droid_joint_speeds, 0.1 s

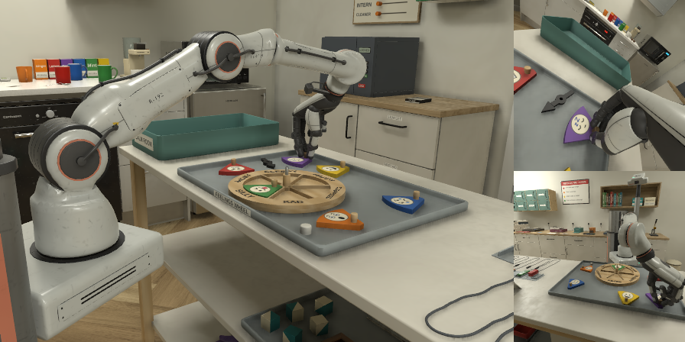R joints 25 56 44 10 93 -118, 769 -186 39, -1 0 -100, 54 84 0, 7, tips 21 50 177, 34 78 178, 9 79 178, -14 57 93, -31 55 85. Torso joints 376. Base. Camera -505 -677 366, 85 44 -28, 46 -89 1

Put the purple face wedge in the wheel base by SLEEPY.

[0.00, -0.03, -0.07, -0.05, 0.10, 0.02, 0.98, -0.001, 0.028, -0.009, 0.000, 0.000, 0.000, 0.000, -0.024, -0.005, 0.000, 0.000, 0.000, 0.000, 0.000, 0.000, 0.001, 0.000, 0.000, 0.00]
